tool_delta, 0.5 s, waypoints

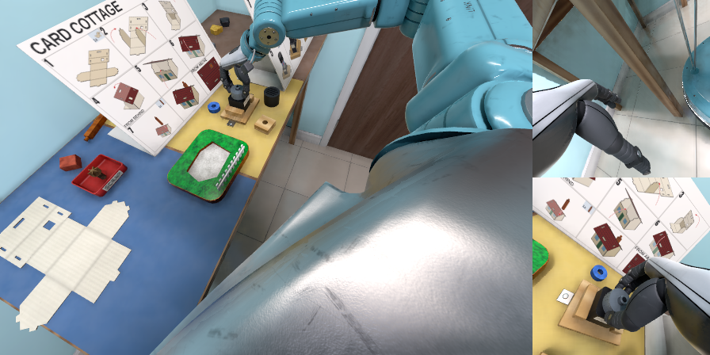R -87 381 497, 0 100 0, -82 0 57, 37, tips 15 22 124, 22 73 125, 4 74 125. L -247 728 -308, 0 100 0, 41 0 -91, 96, tips 15 12 123, 21 -106 124, 4 -106 125. Base. Camera 1236, 0 89 47, 100 0 0

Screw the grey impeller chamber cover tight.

R500503500500501609485t502525493i499483496m500490497 L500500500 B500500500
